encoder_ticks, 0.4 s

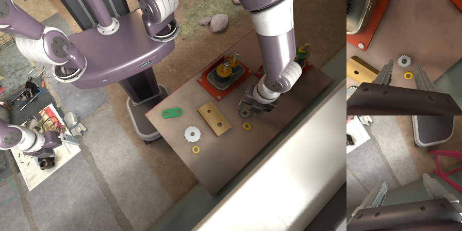R joints 38 11 39 114 0 16 -38, 284 -362 861, 0 0 -100, 0 100 0, 94. L joints 23 33 29 80 0 38 -74, 465 360 869, 0 0 -100, 77 64 0, 55. Torso joints 684. Base. Camera 567 42 1453, -34 7 -94, 42 91 -8
2479,2177,2495,3342,2049,2226,1616,94,2311,2425,2374,2956,2050,2482,1209,55,684,0,0,2048

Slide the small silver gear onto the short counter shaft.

2478,2178,2495,3342,2049,2227,1617,94,2311,2433,2378,2954,2051,2472,1179,55,684,0,0,2048
